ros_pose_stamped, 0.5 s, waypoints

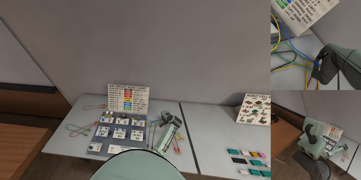R 580 -249 43, 8 -13 -99, 98 17 5, 0, tips 22 42 128, 25 67 130, 8 54 76, -13 51 68. Base. Head 3 44. Camera 112 4 889, 72 4 -70, 5 -100 0
pose: {position: {x: 0.5802, y: -0.2491, z: 0.0432}, orientation: {x: 0.645, y: 0.760, z: -0.024, w: 0.070}}
gripper: {position: 0.0000}
thumb: {thumb_x: 0.0220, thumb_y: 0.0416, thumb_z: 0.1281}
index: {index_x: 0.0253, index_y: 0.0673, index_z: 0.1302}
middle: {middle_x: 0.0084, middle_y: 0.0542, middle_z: 0.0762}
ring: {ring_x: -0.0134, ring_y: 0.0513, ring_z: 0.0676}
base: {forward: 0.0000, left: 0.0000, turn_left: 0.000}
head: {pan: 0.053, tilt: 0.769}

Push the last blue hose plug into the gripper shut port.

pose: {position: {x: 0.6018, y: -0.1001, z: 0.1458}, orientation: {x: 0.736, y: 0.673, z: 0.067, w: 0.035}}
thumb: {thumb_x: 0.0248, thumb_y: 0.0603, thumb_z: 0.1187}
index: {index_x: 0.0282, index_y: 0.0494, index_z: 0.1197}
middle: {middle_x: 0.0084, middle_y: 0.0537, middle_z: 0.0763}
ring: {ring_x: -0.0134, ring_y: 0.0513, ring_z: 0.0675}
